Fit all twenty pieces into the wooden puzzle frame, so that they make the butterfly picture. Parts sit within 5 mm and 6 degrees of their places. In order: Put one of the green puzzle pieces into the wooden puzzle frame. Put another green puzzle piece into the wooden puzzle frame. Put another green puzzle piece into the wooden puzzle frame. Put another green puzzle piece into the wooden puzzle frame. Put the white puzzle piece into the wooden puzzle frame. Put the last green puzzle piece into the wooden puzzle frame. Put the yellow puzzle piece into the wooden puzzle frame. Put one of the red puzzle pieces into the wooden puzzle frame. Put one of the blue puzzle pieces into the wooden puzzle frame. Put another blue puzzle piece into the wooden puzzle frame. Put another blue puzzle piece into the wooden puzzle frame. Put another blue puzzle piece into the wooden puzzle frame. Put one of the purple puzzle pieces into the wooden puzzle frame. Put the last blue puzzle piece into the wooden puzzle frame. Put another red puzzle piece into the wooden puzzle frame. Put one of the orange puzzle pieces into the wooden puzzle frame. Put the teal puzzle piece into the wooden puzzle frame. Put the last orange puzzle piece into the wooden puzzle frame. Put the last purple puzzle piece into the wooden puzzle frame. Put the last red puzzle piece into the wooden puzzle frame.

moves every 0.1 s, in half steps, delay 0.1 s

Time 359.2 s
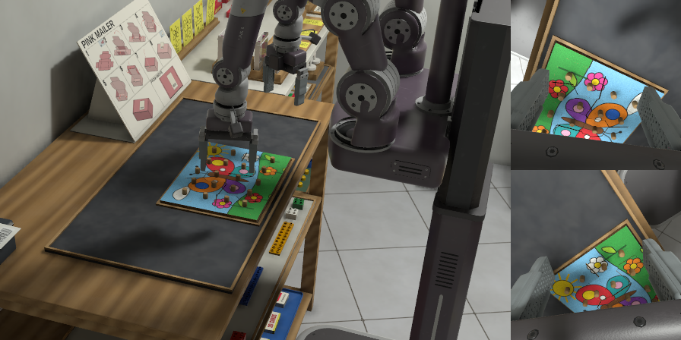C531 R524720714500600499572500430094e554601704 L493723625499600501400499497094e516600617

L509480456498484499500
hold
hold
hold
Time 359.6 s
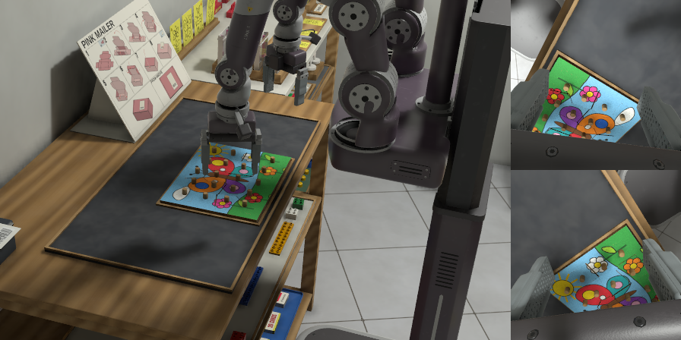C531 R524720714500600499572500430094e554601704 L494721620500600500400500490094e518598613

hold
hold
hold
hold
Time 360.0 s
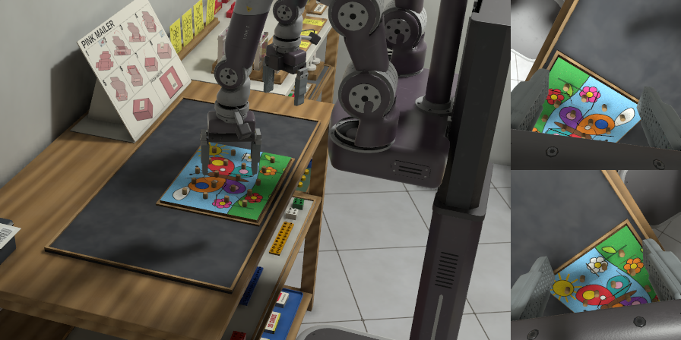C531 R524720714500600499572500430094e554601704 L494721620500600500400500490094e518598613

hold
hold
hold
hold
